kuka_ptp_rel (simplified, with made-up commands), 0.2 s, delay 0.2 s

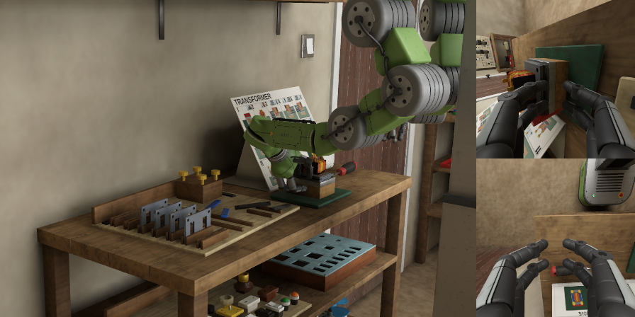R joints 50 -18 70 66 73 -162 -68, 333 -497 136, 0 0 -100, 0 100 0, 22, tips 18 -19 146, 18 19 147, -18 19 147, -18 -19 146. L joints -13 -38 82 41 77 -92 -57, 412 -73 62, -1 -77 -64, 0 64 -77, 21, tips 18 19 147, 18 -19 146, -18 -19 146, -18 19 146. Torso joints 778. Base. Camera -526 1487 536, 58 -78 -22, -80 -60 2

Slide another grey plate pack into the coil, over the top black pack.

L: PTP_REL {A1 0.77, A2 -0.68, A3 0.77, A4 0.33, A5 0.44, A6 -1.11, A7 0.28}
L: GRIP(24.0)
L: SET_thumb({thumb_x 0.0, thumb_y 1.1, thumb_z 0.5})
L: SET_index({index_x 0.0, index_y -1.7, index_z -0.5})
L: SET_middle({middle_x 0.0, middle_y -1.0, middle_z 0.1})
L: SET_ring({ring_x 0.0, ring_y 0.9, ring_z 0.0})
